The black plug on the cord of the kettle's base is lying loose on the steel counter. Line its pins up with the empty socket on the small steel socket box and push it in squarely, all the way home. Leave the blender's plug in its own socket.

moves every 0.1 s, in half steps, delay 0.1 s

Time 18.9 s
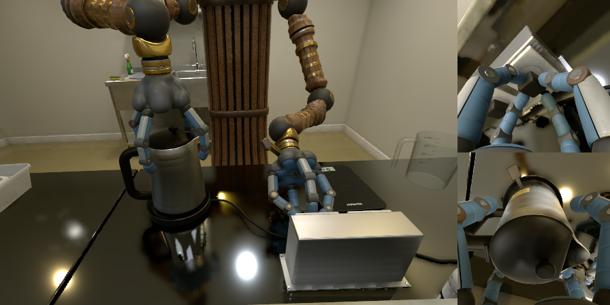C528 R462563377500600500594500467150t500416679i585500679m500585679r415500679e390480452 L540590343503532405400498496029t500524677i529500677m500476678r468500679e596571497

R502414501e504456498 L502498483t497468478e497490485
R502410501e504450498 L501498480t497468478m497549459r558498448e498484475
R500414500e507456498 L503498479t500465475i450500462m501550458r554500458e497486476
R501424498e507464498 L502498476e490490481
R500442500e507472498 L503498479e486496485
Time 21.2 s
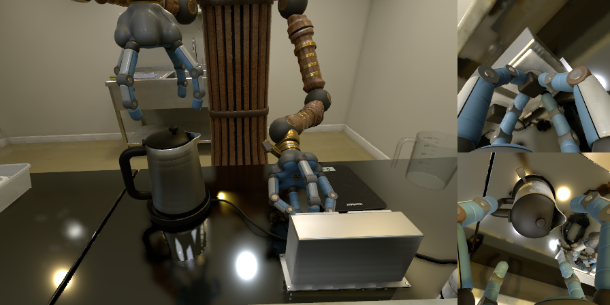C528 R461533376500600500594500467150t500416679i585500679m500585679r415500679e390463452 L540590341504531405400499496029t500523677i528499677m499475678r468500680e592571497

hold
L500498506
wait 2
L499498504t500481490i472500485m500529483r531500483
Lt500499500i499500500m500501500r501500500
Lt500501500i501500500m500499500r499500500
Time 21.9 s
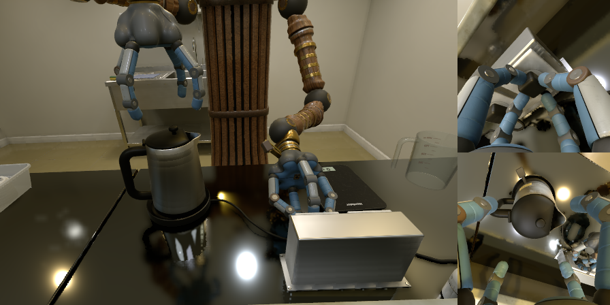C528 R461533376500600500595500467150t500416679i585500679m500585679r415500679e390463453 L540590341504531405400499496029t500524677i528499677m499475678r468500680e592571497

Lt500501500i501500500m500499500r498500500
L502500501t500501499i501500500m500499499r497500500
Lt500502499i502500500m500499499r496500500
Lt500511500i510500500m500489499r493500499
R503498503 Lt500513501i514501501m501486499
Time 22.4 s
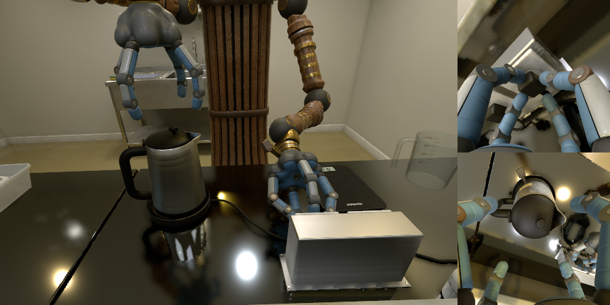C528 R461533376500600500595500467150t500416679i585500679m500585679r415500679e390463453 L540590341503531405400498496036t500527677i531499677m499472679r465500680e592571497

Lt500510501i511501501m501490500r497500499
hold
L502494507i506500502
L501492517i506500502
L501492530i504500502
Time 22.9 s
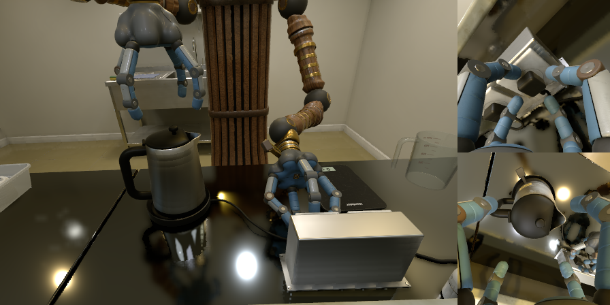C528 R461533376500600500594500467150t500416679i585500679m500585679r415500679e390463453 L540590342503531405400498496060t500539678i542500678m500460678r460500679e592572498

L500488543i498500500
L501482554i495500500e501518538
L499472562e501520545
L499464568e493522552
L500458571
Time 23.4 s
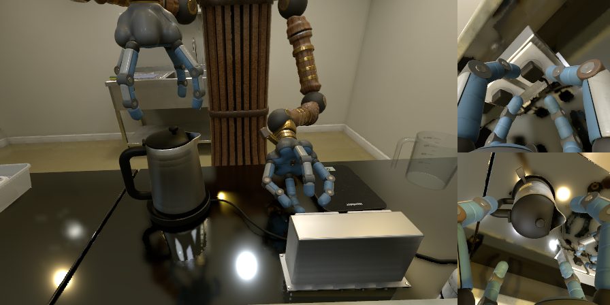C528 R461533376500600500595500467150t500416679i585500679m500585679r415500679e390463453 L539586354503531405400498496060t500539678i541500679m500460678r460500679e592577509

L501458564
L499462557
L501470545e485512532
L500478534
L503486521
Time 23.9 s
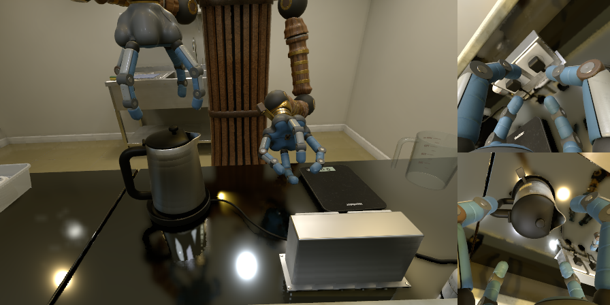C528 R461533376500600500595500467150t500416679i585500679m500585679r415500679e390463453 L539576370503531405400498496060t500539678i540500679m500460678r460500679e586583524

L502492510
hold
hold
hold
hold
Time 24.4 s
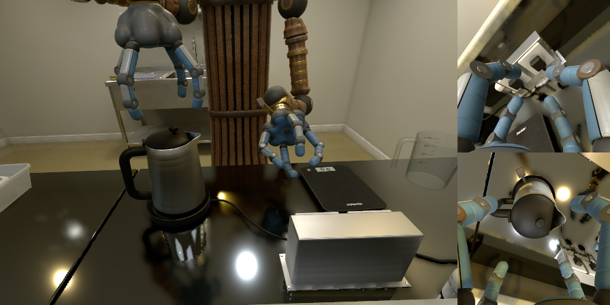C528 R461533376500600500595500467150t500416679i585500679m500585679r415500679e390463453 L539574372503531405400498496060t500539678i540500679m500460678r460500679e584584527

hold
hold
hold
hold
hold
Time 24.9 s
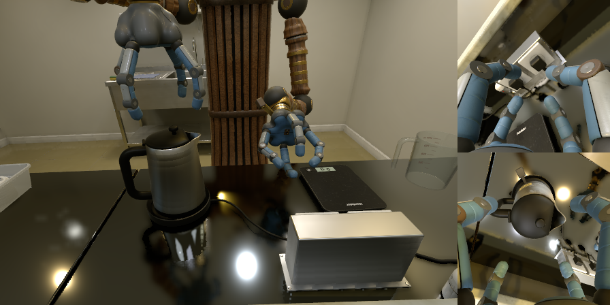C528 R461533376500600500595500467150t500416679i585500679m500585679r415500679e390463453 L539574372503531405400498496060t500539678i540500679m500460678r460500679e584584527

done
